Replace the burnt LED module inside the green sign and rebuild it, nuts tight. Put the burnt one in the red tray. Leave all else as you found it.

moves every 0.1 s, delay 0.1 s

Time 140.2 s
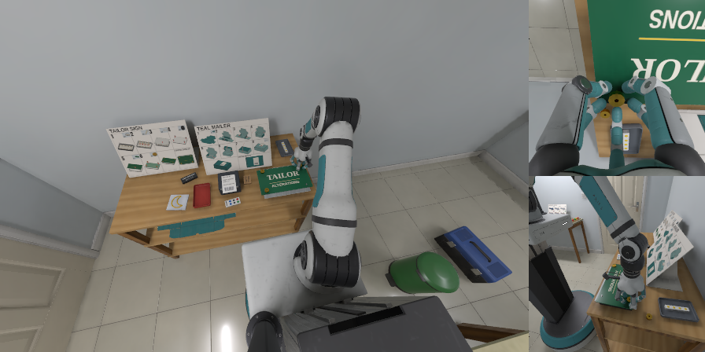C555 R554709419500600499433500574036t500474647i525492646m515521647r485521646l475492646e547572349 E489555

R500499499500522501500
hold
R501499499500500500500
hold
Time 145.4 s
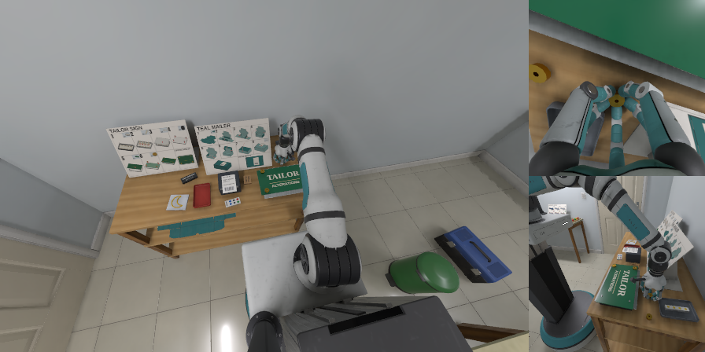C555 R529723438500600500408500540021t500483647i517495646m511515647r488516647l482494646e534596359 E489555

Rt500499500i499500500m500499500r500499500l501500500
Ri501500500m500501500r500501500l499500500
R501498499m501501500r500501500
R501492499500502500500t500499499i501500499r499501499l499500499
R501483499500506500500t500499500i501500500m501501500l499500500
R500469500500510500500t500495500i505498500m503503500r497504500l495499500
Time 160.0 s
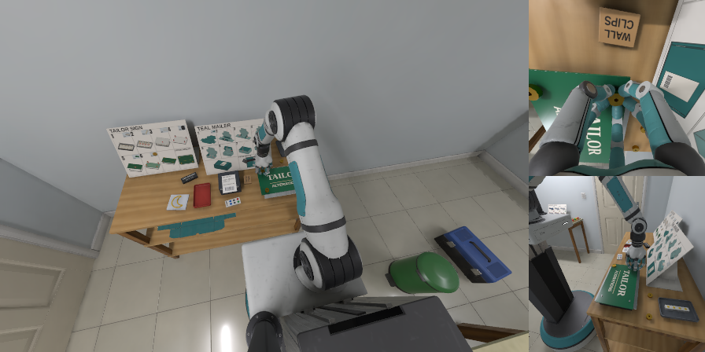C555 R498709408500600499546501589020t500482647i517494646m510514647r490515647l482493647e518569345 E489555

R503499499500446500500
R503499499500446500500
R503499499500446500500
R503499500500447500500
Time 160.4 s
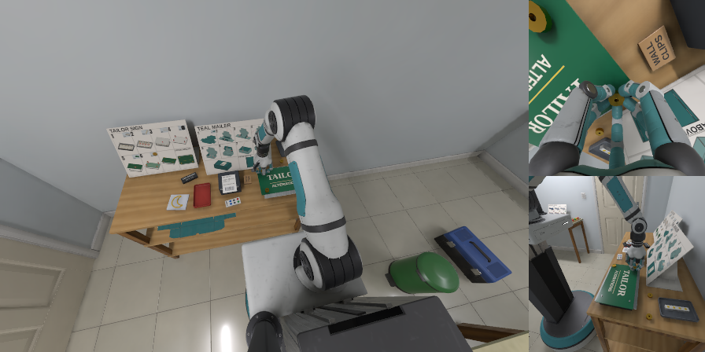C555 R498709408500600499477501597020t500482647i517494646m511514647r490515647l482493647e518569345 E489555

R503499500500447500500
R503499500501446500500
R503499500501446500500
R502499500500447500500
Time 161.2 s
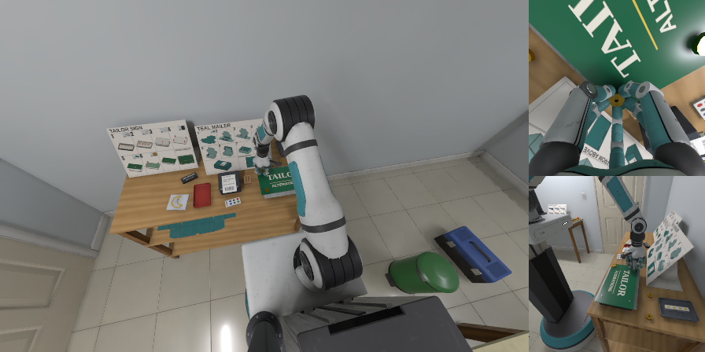C555 R498709408500600500406500465020t500482647i517495646m510515647r490516647l482494647e518569345 E489555

R502499500501449500500
R502498500501449500500
R502498500500449500500
R501499500500449500500
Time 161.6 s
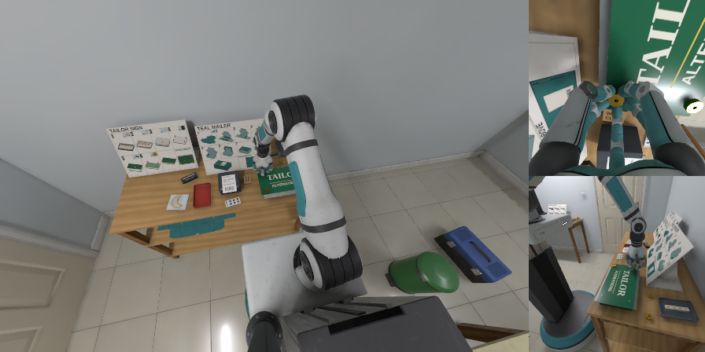C555 R498709408500600500457500410020t500482647i516495646m510515647r489515647l482494647e518569345 E489555

R501499500501451500500
R501498500501468500500
R501499500500488500500
hold
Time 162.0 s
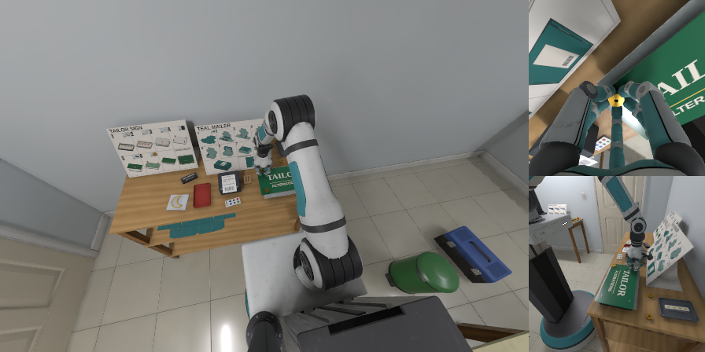C555 R498709408500600500513500401020t500482647i516495646m510515647r489515647l482494647e518569345 E489555

hold
Rt500508496i491503495m495490494r504489494l510505495
R501499500500501500500t500503498i497501498m498496498r502496498l504502498
R501499500500502500500t500499500i501500500m500501500r500501500l499500500
R501499499501506500500
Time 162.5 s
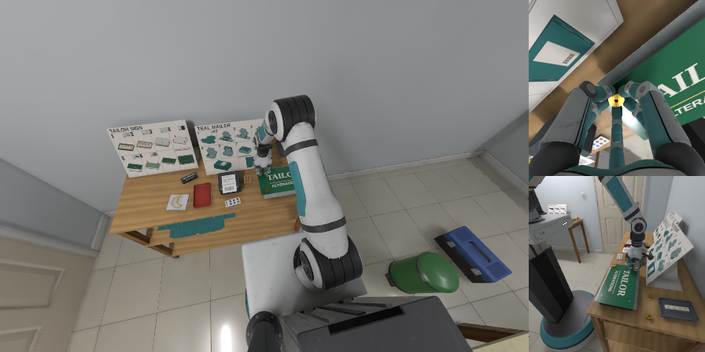C555 R498709408500600500512500401022t500482647i517495646m511515647r489516647l481494647e518569345 E489555

R501499499501523500500t500499500m501500500r499500500
R501499499500541500500t500499500i501499500m501500500r499500500l500499500
R501499499500549500500t500497500i502499500m501502500r498501500l498499500
R501499500500550500500t500494499i506498500m503506499r496504499l494498499
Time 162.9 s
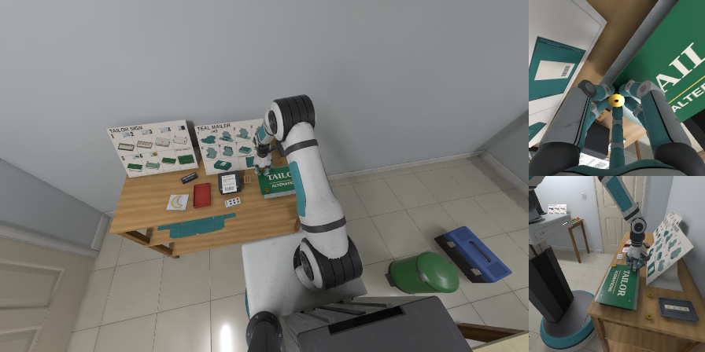C555 R498709408500600500479500402025t500480647i518494646m512516647r488518648l480493647e518568345 E489555

R501499500500551500500i506498500m504506499
R502499499500551500500m503504500l497499500
R501499499500551500500m501501500
R501499499500551500500
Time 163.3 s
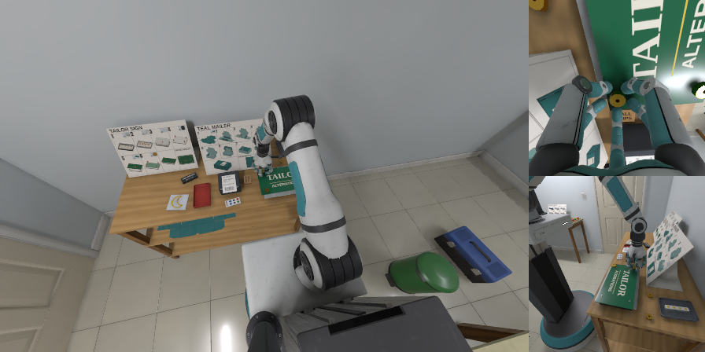C555 R498709408501600500412501452036t500474646i524492646m515521647r485521647l475492647e518569345 E489555

R501499499500551500500r500499500
R501499499500552500500
R501499499500553500500
R501499499500554500500
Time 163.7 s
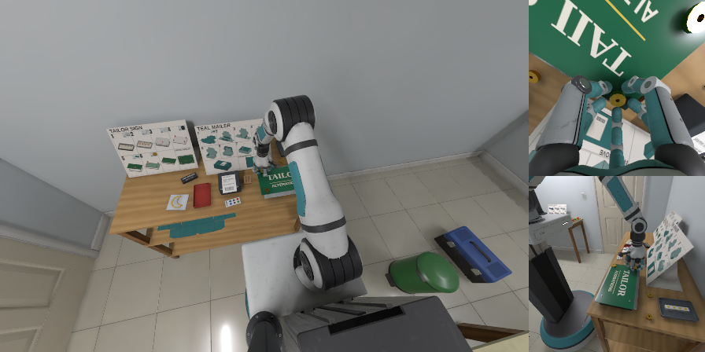C555 R498709408501600500402501518036t500474646i525492646m515521647r484521647l475492647e518569345 E489555

R501499500500554500500
R501499500500554500500
R502499499500553500500
R502499499501553500500
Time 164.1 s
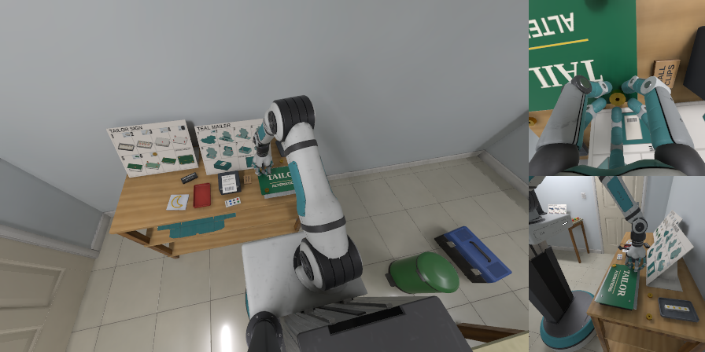C555 R498709408501600499445501584036t500474646i525492646m515521647r485521647l475492647e518569345 E489555

R501499499501554500500
R500499499500554501500
R501499499500553501500
R502499499500553500500
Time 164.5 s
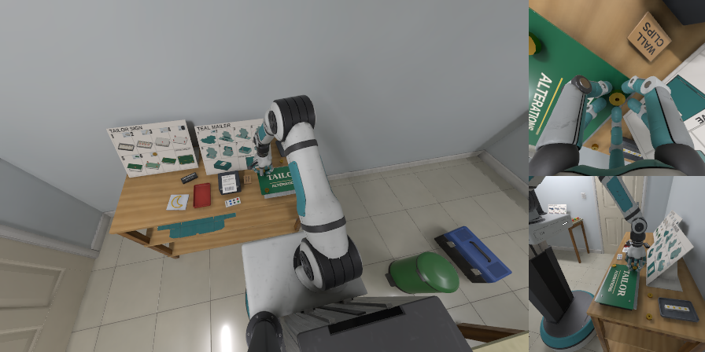C555 R498709408500600499532501595036t500474646i525492646m515521647r485521647l475492647e518569345 E489555

R501499499500553500500
R500499500500553500500
R501499500500552500500
R501499499500551500500
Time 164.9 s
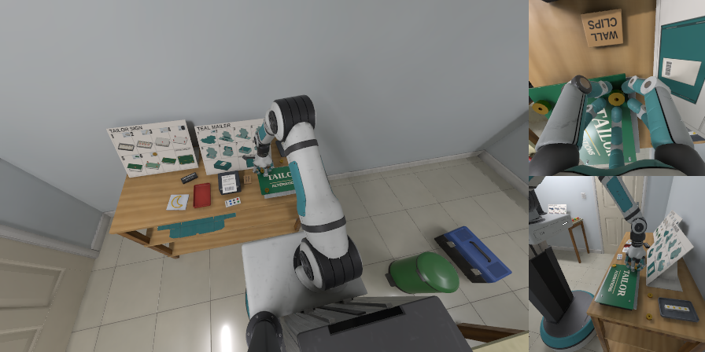C555 R498709408500600499590500543036t500474646i525492646m515521647r485521647l475492647e518569345 E489555

R501499499501551500500
R501499499501551500500
R501499499500551500500
R501499499500551500500
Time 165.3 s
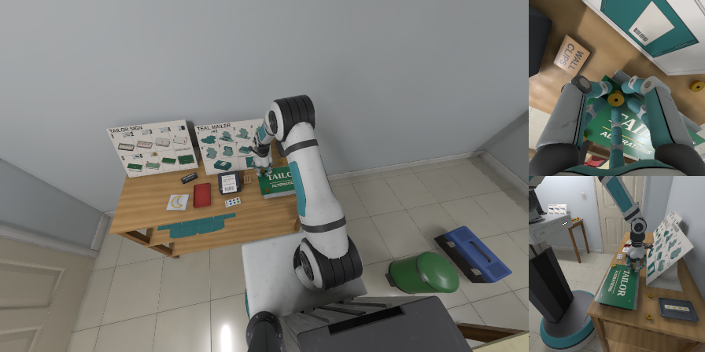C555 R498709408500600500595500468036t500474646i525492646m515521647r485521647l475492647e518569345 E489555

R501499500500551500500
R501498499500550500500
R501499499500534500500
R501499499501513500500
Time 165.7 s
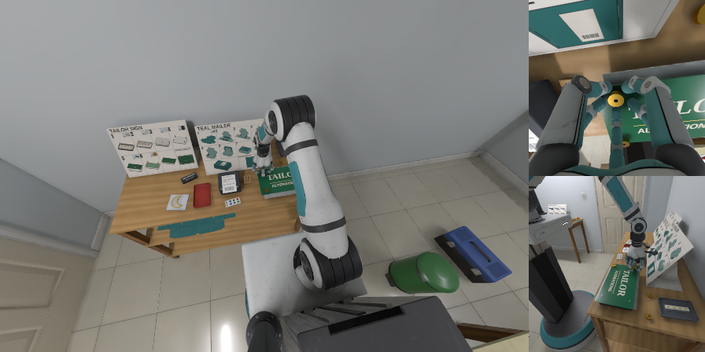C555 R498709408500600500549500413036t500474646i525492646m515521647r485521647l475492647e518569345 E489555

hold
hold
Rr501499500l502501500
R501500499499499500500t500504500i497501500m498496500r503496500l505502500
R501500499499498500500i496501501m497496500l505502500
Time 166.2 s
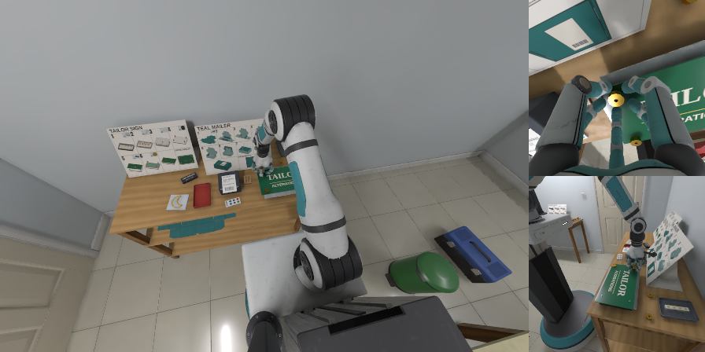C555 R498709408500600501545501411036t500474646i525492646m515521647r485521647l476492647e518568345 E489555

Rt500504500i496501500m497496500r504495499l506502499
R501499500500498500500t500504501i495502500m497496500r504495500l506502500
R501499499500494500500t500504501i495502500m497496500l501500500
R502499499500477500500t500505500i495502500m497496500r500500499
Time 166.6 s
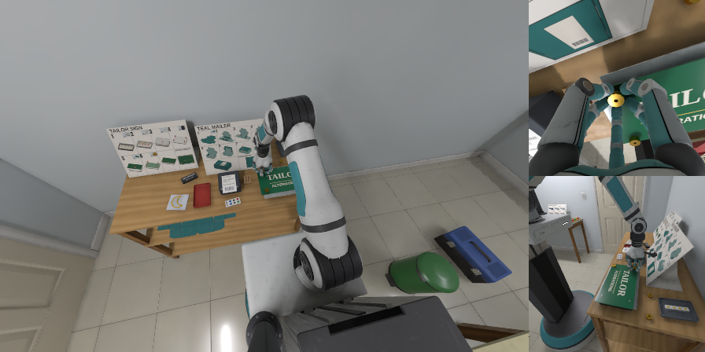C555 R498709408500600500547500412025t500479647i520493647m512517647r488516647l481494647e518569345 E489555

R502499500500458500500t500501499i495502500m497496500r500500499
R501499499500448500500t500504498i496501498m498497498r504495497l506503497
R501499499500447501500t500507496i493501495m496493495r508490495l512506494
R501499499500447500500t500511495i489503493m494490493r510487493l515507492
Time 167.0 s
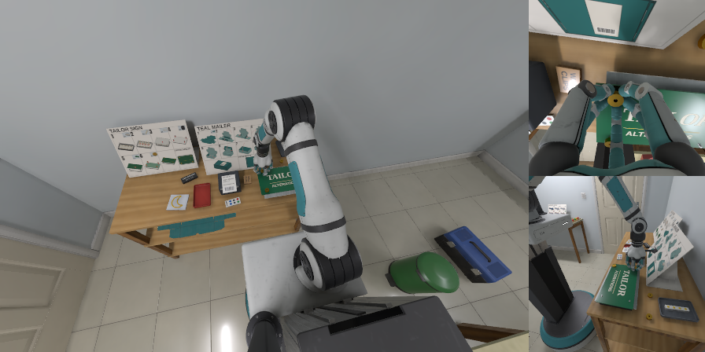C555 R498709408500600500590500457022t500480647i518495647m510515647r489515647l481492647e518569345 E489555

R502499499500446500500i488503493
R501498499500446500500r507489494
R502498499500447500500m493491494l513507493
R502499499500447500500
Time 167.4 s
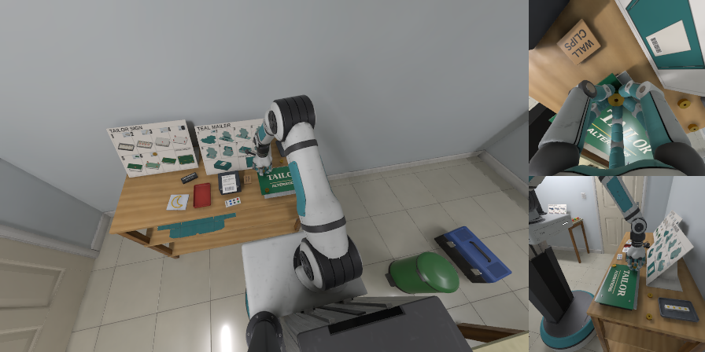C555 R498709408501600500594500535020t500481647i518495646m511514646r490515647l482493647e518569345 E489555

R502499499500446500500
R502498499500447500500
R502498499500448500500r505488494
R502499499500449500500
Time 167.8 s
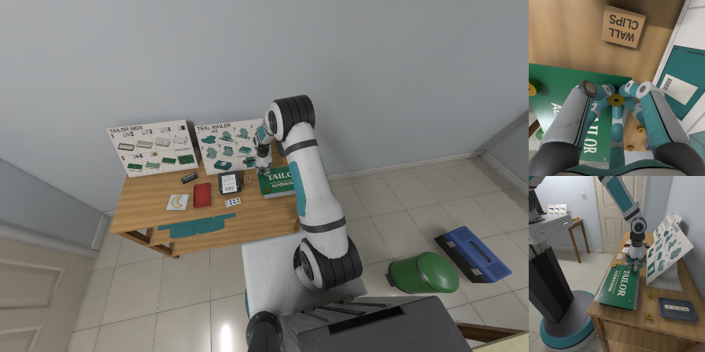C555 R498709408500600500549500587020t500481647i518495646m511514646r491515647l483493647e518569345 E489555

R502498499500449500500i487502493r505487493
R502498499500449500500
R502499499500449500500
R503498499500449500500
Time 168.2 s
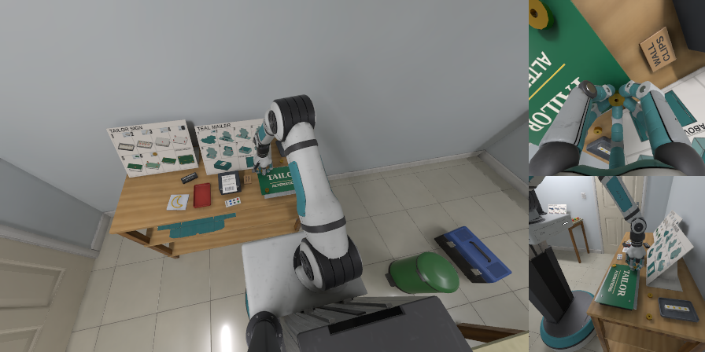C555 R498709408500600500474500597020t500481647i518495646m511514646r490515647l483494647e518568344 E489555

R503498499500449500500
R503499499500449500500
R502498500500449499500m492490493
R502498500500449499500
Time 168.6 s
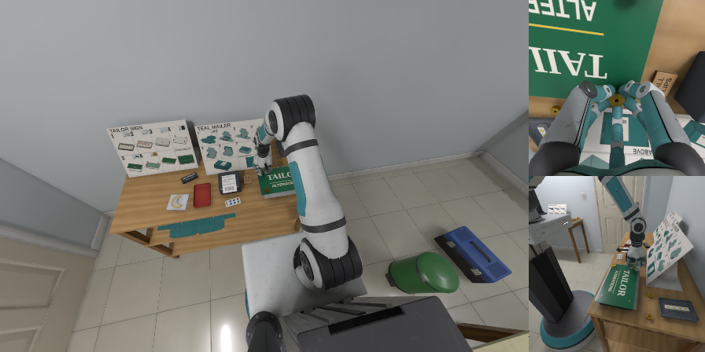C555 R498709408500600500410499543020t500482647i518495646m511515647r490515647l483494647e518568345 E489555

R502498500500449500500
R503498500500449500500
R502498500500449500500
R502498500500449500500
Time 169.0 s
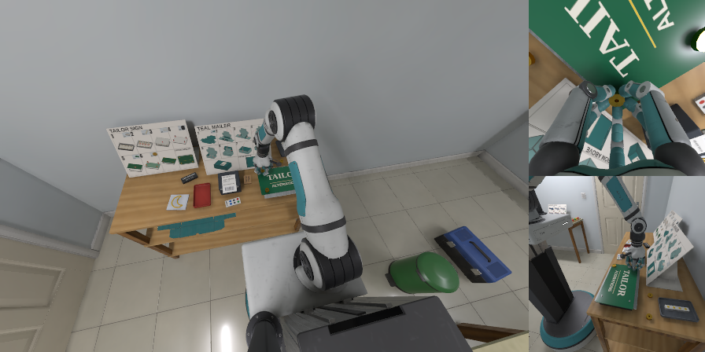C555 R498709408500600500403500478020t500482647i517495646m510515647r490515647l482494647e518569345 E489555

R502498500500449500500
R502498500501448500500
R502498500501447500500
R502498500500447500500
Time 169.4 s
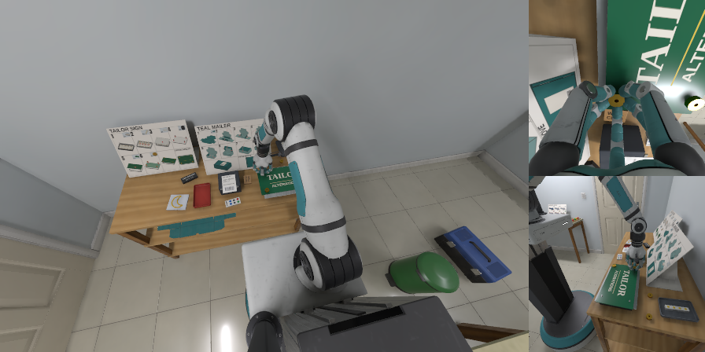C555 R498709408500600500455500411020t500482647i517495646m510515646r489515647l482494647e518568345 E489555

R502498500500449500500
R502498500500467500500
R502498500500487500500
hold
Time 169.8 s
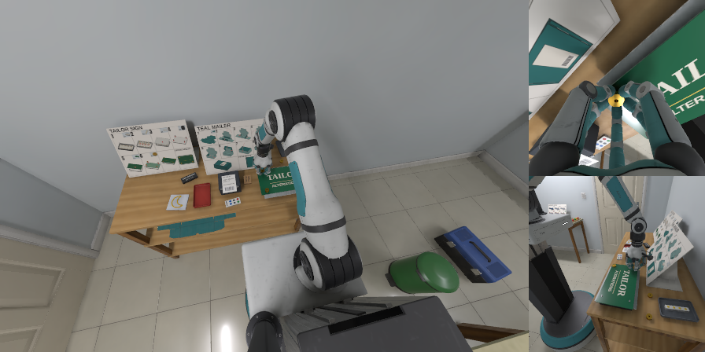C555 R498709408500600500511500401020t500482647i517495646m510515646r489515647l482494647e518569345 E489555

hold
R501498499500502500500t500507496i491501496m495491495r505489494l510506495
Rt500503498i496500498m498496498r502496498l504502498
R501498500501502500500t500500499i501500500m500501500r500501500l499500500
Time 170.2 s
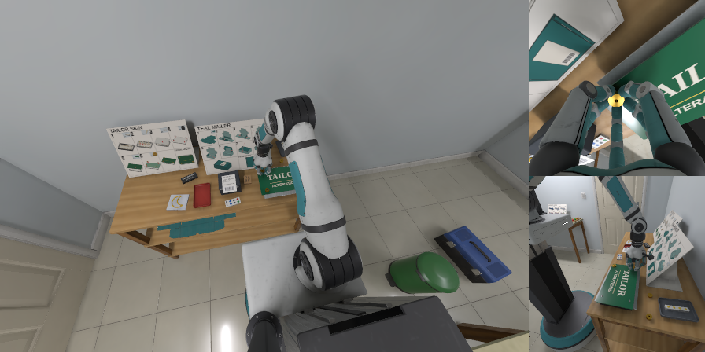C555 R498709408500600499513499401020t500482647i517495646m510515646r489515647l482494647e518569345 E489555

R501499500501505500500t500499500m500501500
R501499500500523500500m500501500r499500500
R501499499500542500500t500499500i501500500m500501500r499500500l500500499
R501499499500551500500t500498500i503499500m501502500r498501500l498499500
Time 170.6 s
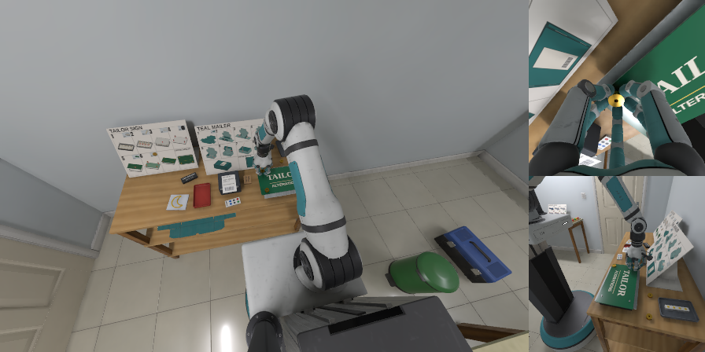C555 R498709408500600500488500401025t500480647i518495646m511516647r488518648l480494648e518569345 E489555

R501499500500552500500t500494500i506498500m504505499r495505499l494497499
R501499500500552500500i506498500r496504499
R501499499500552500500i504498500m503503500r498503499l497499499
R501499499500552500500l499500500
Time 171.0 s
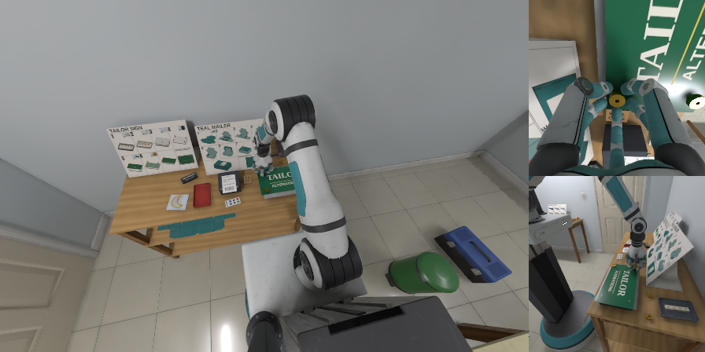C555 R498709408500600500428500431034t500475647i523493646m513520646r485520647l476492647e518569345 E489555

R501499499500552500500
R501499499500552500500
R501499499500552500500
R501499499500553500500
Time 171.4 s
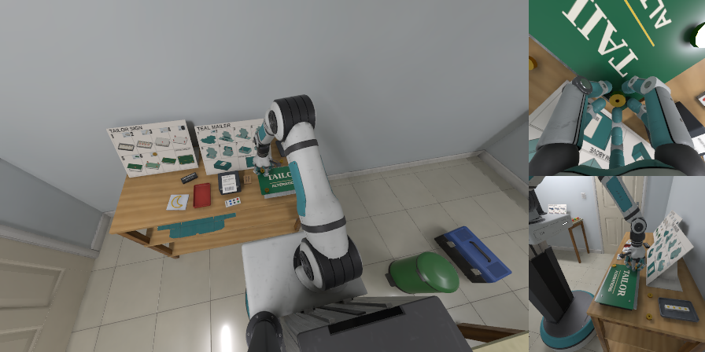C555 R498709408500600500400500502036t500474647i525492646m515521646r485521647l475491647e518568345 E489555

R501499499500549500500
R501499499500530500500
R501499500500511501500
hold
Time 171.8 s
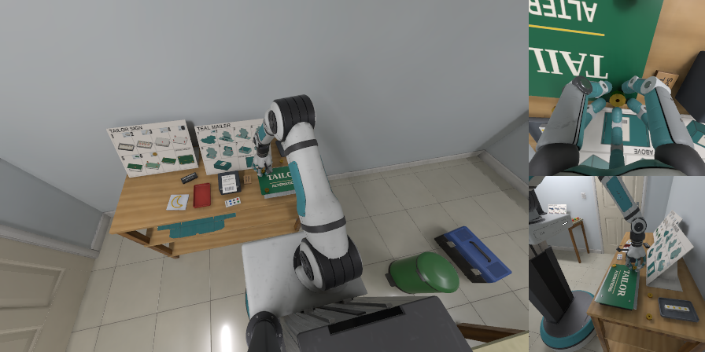C555 R498709408500600500422500562036t500474647i525492646m515521646r485521647l475491647e518568345 E489555

hold
R501499499500499500500t500503499i499500500m500499500r501499500l501501500
R501499499500498500500t500506499i496501500m498496500r503496500l505502500
R501499499500498500500t500505500
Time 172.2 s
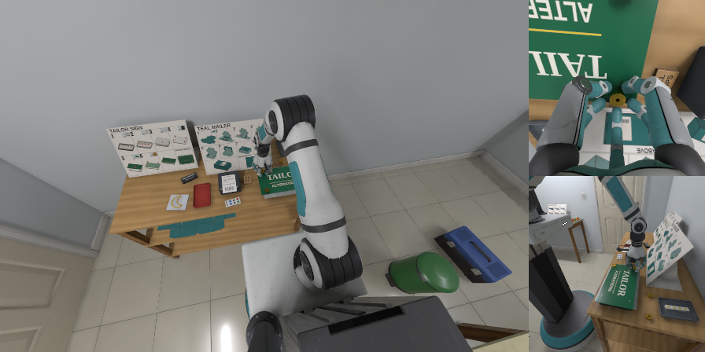C555 R498709408500600500422500563035t500476646i524492646m515521646r485521647l475492647e518569345 E489555

R502499499500498500500t500504500i496501500m497496500r503496500l505502500
Rt500504500i496501500m497496500r503496500l505502500
R501499499500495500500t500505500i496501500m499498500r503496500l505502500
R501499499500477500500t500504500i496502500m500500499r503495500l505502500
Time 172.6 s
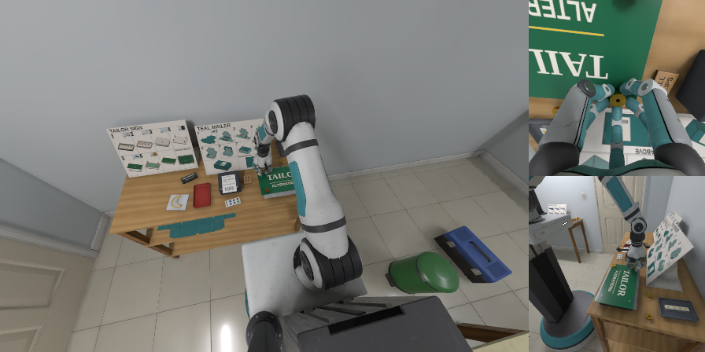C555 R498709408500600500421500561025t500481646i520493646m513517647r488517647l481494647e518568345 E489555

R501499499500458500500t500499500i500501500r500499500l506502500
R501499499501450500500t500503498i496501498m497495498r504496497l504501498
R501499499500448500500t500506497i491501496m493491496r508492494l508503495
R501499499500448500500t500510495i487503493m491488493r510488492l512505491
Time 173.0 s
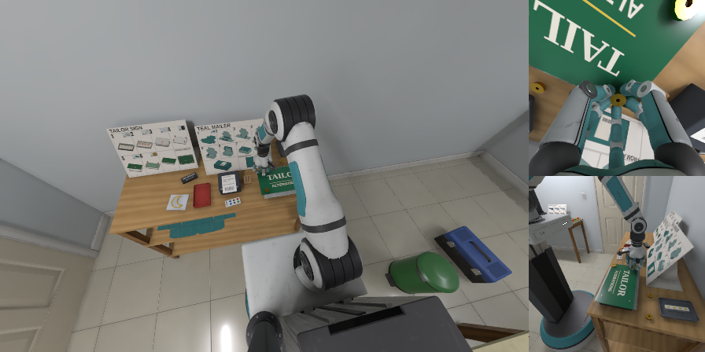C555 R498709408500600501400500504023t500482646i519495647m512517647r488515647l484494648e518568344 E489555

R501499499500448500500
R502499498500448500500t500508496l512505493
R502499498500448500500m493489494r510490493
R502499498500448500500l511505494
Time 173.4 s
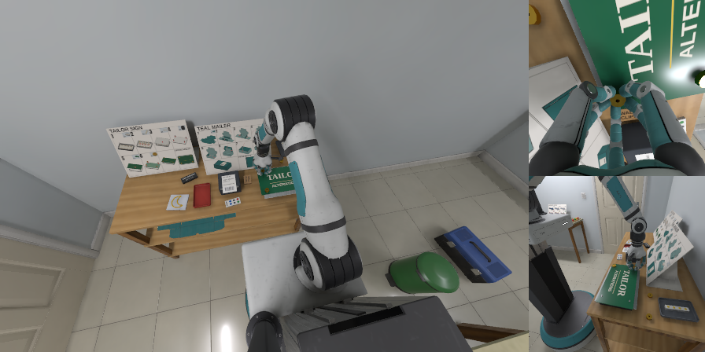C555 R498709408500600500427500432021t500483646i518495646m511516646r487514647l484494646e518568344 E489555

R502499498500448500500
R502499498500448500500
R502498498500452500500
R502492498500474500500
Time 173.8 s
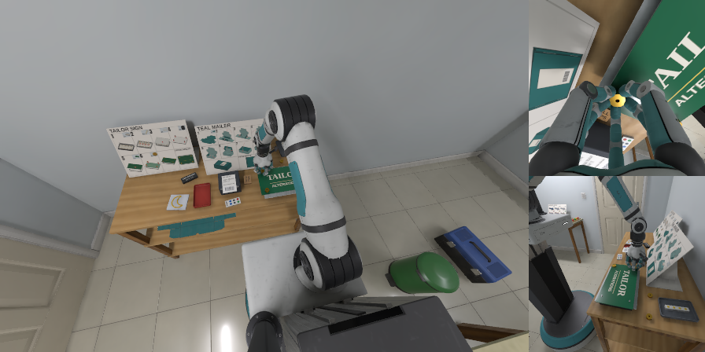C555 R498709408500600500486500401021t500483646i518495646m511516646r487514647l484494647e518568344 E489555

R502485497500498500500
R500484491500515500500
R495487483500525500500t500506497i493502497m494492496r508494495l507504496
R490492472500534500500i492503496m494492495r508493495l508504496
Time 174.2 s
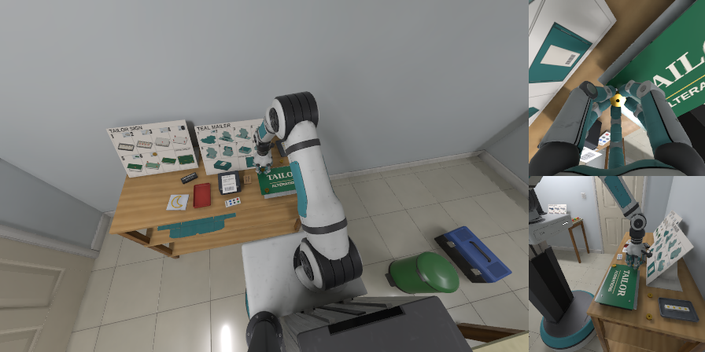C555 R498704407500600500499500400021t500483646i518495646m512516646r488514647l484494647e518565342 E489555

R486496464500542500500t500508496i490503495m492490494r509491494l510504495
R485499460500545500500i488504494m491489493r509490493l511504494
R486499460499545500500
R487499460499545500500
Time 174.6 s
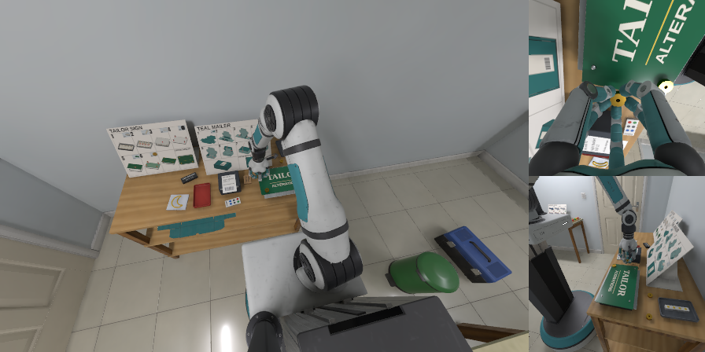C555 R492703393500600501444501417021t500483646i519495646m512516647r488514647l484494647e515558336 E489555

R486499461500545500500m491489492l510504494
R486499461500544501500
R487501463500541501500
R489504468500537500500
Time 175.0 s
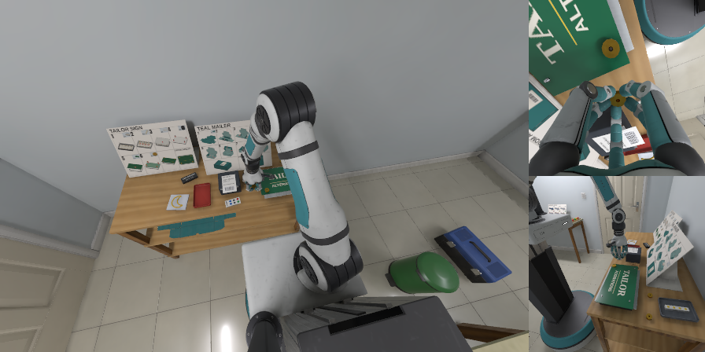C555 R485703374500600501403500477021t500483646i518495646m512516646r488514647l484494646e509552327 E489555

R493511478499528500500
R497518489499517501500
R500523495500509501500
R501523498500505500500t500506497i492503496m493492495r507493496l506502497
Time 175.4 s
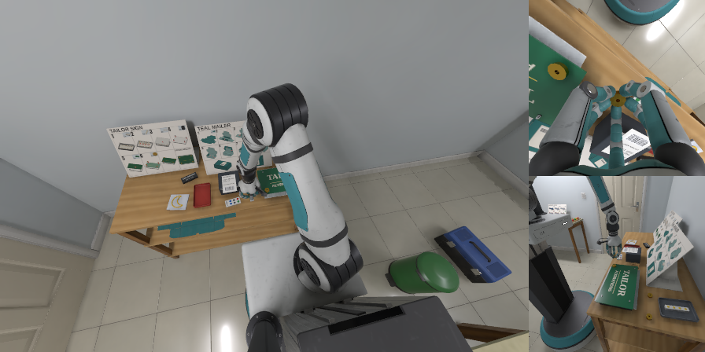C555 R482708366500600500401500511021t500483646i518495646m512516646r488514647l484494646e506554327 E489555

R501521499500504500500
R501521500500503500500
R501519499500503500500r507493495
R501516499500503500500
